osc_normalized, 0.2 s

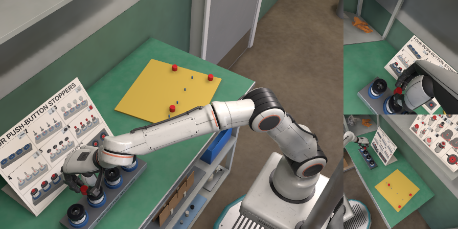R 613 513 135, 4 1 -100, 98 21 4, 18, tips 22 46 176, 34 84 178, 9 85 178, -14 60 80, -31 60 72. Base. Camera 15 884 1201, 38 -56 -74, -83 -56 0

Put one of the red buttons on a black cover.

[-0.049, 0.257, -0.015, 0.003, 0.015, -0.015, 0.96, 0.000, 0.000, 0.000, 0.000, 0.000, 0.000, 0.000, 0.000, 0.000, 0.000, 0.000, 0.000, 0.000, 0.000, 0.000, 0.000, 0.000, 0.000]
